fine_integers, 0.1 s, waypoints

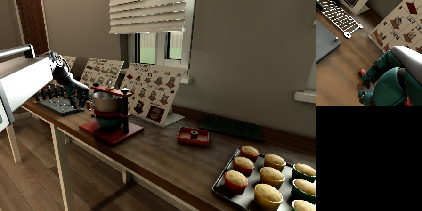R 667 522 81, 0 1 -100, 100 1 0, 16, tips 15 29 122, 23 59 122, 6 61 123, -8 29 71, -16 29 62. Base. Camera 229 -182 331, 81 49 -30, 53 -85 4
66723,52165,8107,-22042,-22327,-136,1650,1455,2877,12195,2325,5934,12224,624,6120,12265,-800,2876,7090,-1606,2934,6229,0,0,0

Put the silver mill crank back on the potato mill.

64193,51608,17775,-22045,-22344,-103,259,1687,5086,11386,2152,4953,11984,531,5078,11827,-833,2889,6928,-1523,2970,6423,-50,12,-1
